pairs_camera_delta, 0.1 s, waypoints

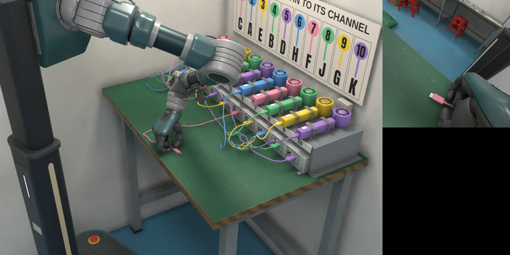R -60 76 1515, 17 88 44, -72 42 -56, 8, tips 17 31 106, 18 64 107, 6 43 74, -10 40 66, -21 39 59. Base. Camera 892, 0 -83 -55

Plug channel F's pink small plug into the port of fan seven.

position x=+1 y=+2 z=+2 rotation rx=+0.4 ry=+0.3 rz=-0.4 grip=-5 thumb thumb_x=+0 thumb_y=+3 thumb_z=+0 index index_x=+0 index_y=-4 index_z=+1 middle middle_x=+0 middle_y=-1 middle_z=-1 ring ring_x=+0 ring_y=+0 ring_z=+0 little little_x=+1 little_y=+0 little_z=-1 | base forward=+0 left=+0 turn_left=+0.0
